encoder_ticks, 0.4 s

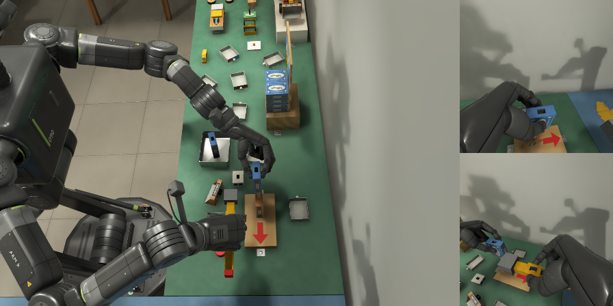R joints 52 50 -23 93 78 -74 34, 557 -273 265, 0 59 -81, 100 1 0, 8, tips 16 30 124, 15 61 125, 6 45 62, -10 43 56, -22 42 51. L joints 72 10 -66 77 42 -55 86, 617 -117 211, 6 -68 -73, -99 -11 2, 15, tips 15 -31 125, 24 -60 126, 6 -62 125, -10 -43 56, -22 -42 51. Torso joints 288. Base. Camera 650 -723 1143, -9 58 -81, 100 3 -9
2643,2622,1786,3106,2930,1207,2436,8,16,30,124,15,61,125,6,45,62,-10,43,56,-22,42,51,2866,2161,1302,2922,2528,1427,3023,15,15,-31,125,24,-60,126,6,-62,125,-10,-43,56,-22,-42,51,288,0,0,2048

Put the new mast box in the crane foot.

2643,2622,1786,3106,2930,1207,2436,0,16,44,120,18,47,121,6,45,62,-10,43,56,-22,42,50,2801,2158,1289,2895,2477,1489,3022,1,16,-42,122,23,-53,124,7,-59,124,-10,-43,55,-21,-41,52,288,0,0,2048
